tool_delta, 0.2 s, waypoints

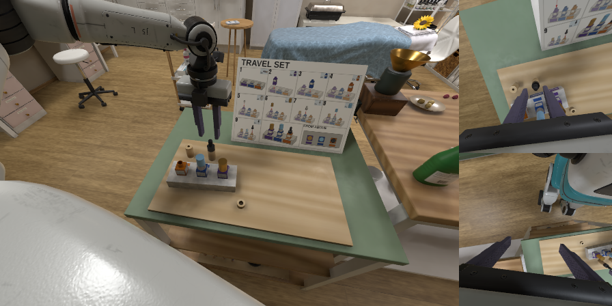R 303 158 23, 0 100 0, -89 0 45, 128. L -62 372 418, 0 100 -1, 97 0 -25, 40. Base. Head 27 48. Camera 506, 0 74 67, 100 0 0

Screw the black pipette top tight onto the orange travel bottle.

R500500500 L499500540500500500500 B500500500 E500500
